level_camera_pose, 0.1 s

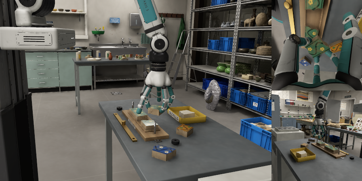R 90 287 935, 0 100 -1, 88 0 -47, 55, tips 0 -36 147, 98 -31 140, 21 29 146, -21 29 146, -97 -32 141. Base. Camera 397, 0 23 97, 100 -2 0
R523572484500600499588500453055t500500500i500500500m500500500r500500500l500500500 B500500500

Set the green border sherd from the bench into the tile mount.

R516573493500600499600500497040t500505498m499497499r501496499
